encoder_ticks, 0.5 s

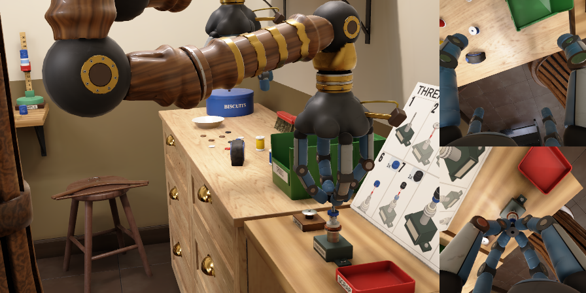R joints -15 -12 22 112 4 -101 -156, 445 -316 116, 0 0 -100, -87 50 0, 18, tips 0 -19 179, 19 0 178, 0 19 179, -19 0 179. L joints -73 41 88 107 -43 -104 63, 586 131 259, 0 0 -100, 0 -100 0, 195, tips 0 110 179, 110 0 179, 0 -110 179, -110 0 179. Torso joints 631. Camera -255 -940 444, 57 78 -25, 80 -60 -4
1881,1911,2294,3323,2098,904,273,18,0,-19,179,19,0,178,0,19,179,-19,0,179,1221,2517,3050,3264,1561,867,2762,195,0,110,179,110,0,179,0,-110,179,-110,0,179,631

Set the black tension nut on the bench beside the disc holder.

1883,1911,2279,3331,2096,895,332,3,0,-6,173,5,0,170,-1,2,170,-3,-2,170,1221,2517,3050,3264,1562,867,2762,195,0,110,179,110,0,179,0,-110,179,-110,0,179,631
